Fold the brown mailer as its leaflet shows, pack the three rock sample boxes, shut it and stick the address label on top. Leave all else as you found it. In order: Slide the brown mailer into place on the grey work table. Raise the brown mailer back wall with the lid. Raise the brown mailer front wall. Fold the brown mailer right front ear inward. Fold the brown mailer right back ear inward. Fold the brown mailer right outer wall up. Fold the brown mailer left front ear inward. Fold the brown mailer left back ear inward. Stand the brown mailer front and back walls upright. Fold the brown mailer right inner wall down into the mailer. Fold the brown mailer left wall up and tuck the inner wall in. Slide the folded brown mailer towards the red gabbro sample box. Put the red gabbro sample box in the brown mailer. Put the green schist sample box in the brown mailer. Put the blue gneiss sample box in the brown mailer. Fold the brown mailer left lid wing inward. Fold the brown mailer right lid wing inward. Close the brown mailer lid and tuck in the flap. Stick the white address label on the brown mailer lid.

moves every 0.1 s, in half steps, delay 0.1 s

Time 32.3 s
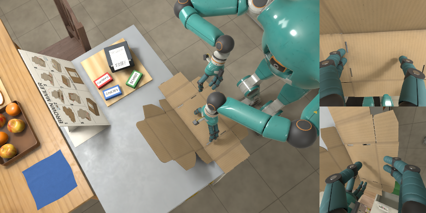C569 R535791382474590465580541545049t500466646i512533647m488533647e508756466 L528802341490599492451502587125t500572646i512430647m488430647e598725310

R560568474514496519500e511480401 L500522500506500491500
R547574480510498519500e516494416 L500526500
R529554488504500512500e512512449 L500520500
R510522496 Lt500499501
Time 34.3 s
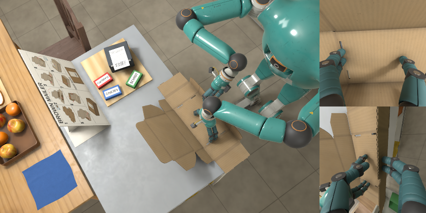C569 R531794369454582468567557547022t500487640i512526645m488526645e510749445 L528806341494600496450501586126t500572645i512430647m488428646e596729311

R492494499494500504500t500498501i500494499m500493499
R528476526501500487500t500487507i500503503m500503503 Lt500499501m500505502
R539466543501498475500i500506503
R529464550499496470500t500494504i500503502m500503502
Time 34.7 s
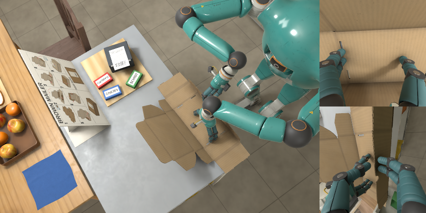C569 R533791370455582465568557546020t500484643i512521645m488521645e510748447 L528806341494600496450501586126t500572645i512430647m488429646e595728311

R509472558498492467500t500498501
R489480565495490464500t500498500
R469494572494486465500t500496501i500500501 Lm500505502
R456508577497484469500t500496501
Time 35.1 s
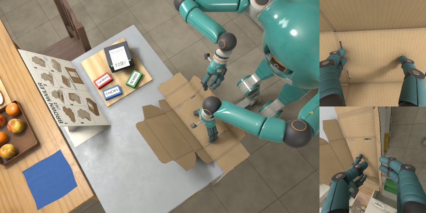C569 R534785384479589460578540549026t500479645i512523646m488523646e508745466 L528806341494600496450501586125t500572646i512430647m488429646e595728311

R447518580498482471500
R446520575500482474500e544480621 Lm500506502
R464514546500488485500e532480571
hold
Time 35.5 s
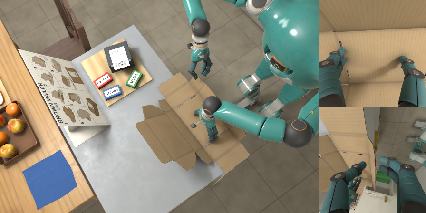C569 R524788400502591458578525558029t500476646i512523647m488523646e516743497 L528806341494600496450501586125t500572646i512430647m488429646e595728311

hold
Lm500506502
R496504499
R489524496499496502500
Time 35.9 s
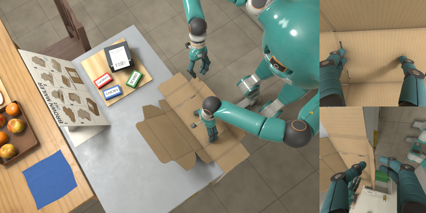C569 R523789400504591458577524559029t500476646i512523647m488523646e517742500 L528806341494600496450501586125t500572646i512430647m488429646e595728311

R481544493499494502500 L503522499
R475544488
R470530484 Lm500507502
R467512476501504498500
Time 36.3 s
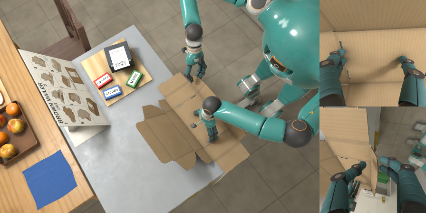C569 R519796399504591458575525561029t500476646i512523647m488523646e516746498 L528806341494600496450501586125t500572646i512430647m488429646e595728311

R467498470501508496500
R470486462500512494500
R475480454500514494500 Lt500498500
R489480446500514496500
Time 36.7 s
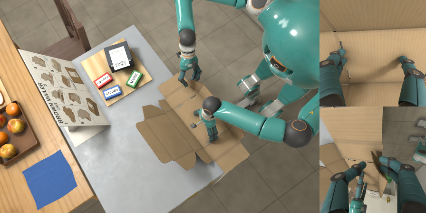C569 R513795392505591458580522556030t500476646i512523647m488524647e513749492 L528806341494600496450501586126t500572646i512430647m488429646e595728311

R503484443500510496500m500497500 Lm500507503
R516492444
R520496454500504500500m500497500 Lt500498501
R502496501500500500500
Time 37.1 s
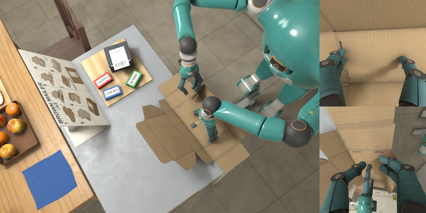C569 R514792380504591458583520551029t500476646i512523647m488522647e510751480 L528806341494600496450501586126t500572645i512430647m488429647e595728311

R479492548
R471484562
R474476548500500496500t500497500i500503500m500504500 Lm500507502
R472474527499506487500t500492500i500508500m500509500 Lt500497502
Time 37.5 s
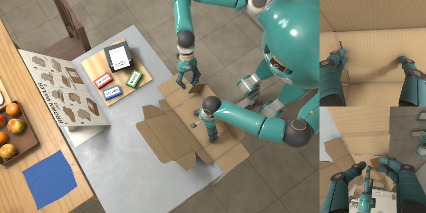C569 R511789389505591458583520551029t500476646i512523647m488522647e511749486 L528806341494600495450501586126t500572645i512430647m488429647e595728311

R466478510497514475500m500509500e503488508
R458490498496522466500
R450502491497528460500
R445512487497530454500
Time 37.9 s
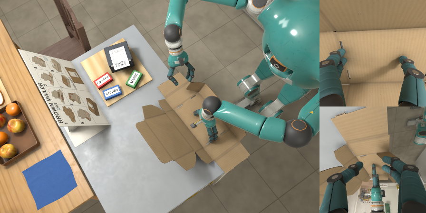C569 R504785390517587454592503540045t500469646i512530647m488530647e512747489 L528806341494600496450501586125t500572646i512430647m488429647e595728311

R441516485497532454500 Lt500497501
R442522483496530457500 Lm500508502
R444530480496526462500
R445538471498520471500
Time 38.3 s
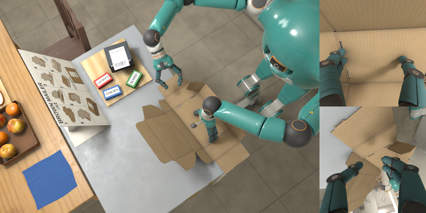C569 R492789387534577446594472519045t500468646i512531647m488531647e511753483 L528806341494600496450501586125t500572646i512430647m488429647e595728311

R449544465499514480500
R463544457499508491500
R477540454
R490524470
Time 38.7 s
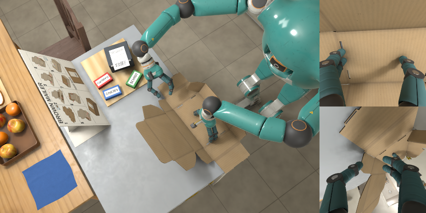C569 R483798379539572442591460511045t500468646i512531647m488531647e509760470 L528806341494600496450501586125t500572646i512430647m488429646e595728311

R496510490
Lt500496501
Lt500496500
R501502498
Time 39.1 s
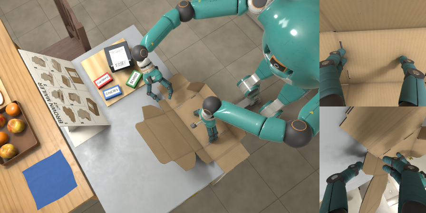C569 R482800376538572442591460511045t500468646i512531647m488531647e509761466 L528806341494600496450501586125t500572646i512430647m488429646e595728311

R508504486499496504500
R516506476499490508500 Lm500509503
R525498480498482516500 Lt500496502
R527490496497476523500t500505500i500495500m500496500
